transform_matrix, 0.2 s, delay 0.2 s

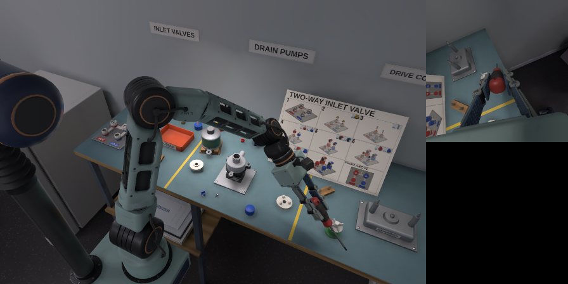R 342 -415 151, -13 -70 -71, -98 18 0, 30. Base. Camera -224 -368 868, 65 35 -68, 45 -89 -2
matrix: -0.123 -0.984 -0.129 0.342 -0.694 0.178 -0.697 -0.415 0.709 0.004 -0.705 0.151; gripper: 0.030
base: 0.000 0.000 0.000

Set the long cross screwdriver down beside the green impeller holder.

matrix: -0.123 -0.984 -0.129 0.342 -0.694 0.178 -0.698 -0.414 0.710 0.004 -0.704 0.131; gripper: 0.000
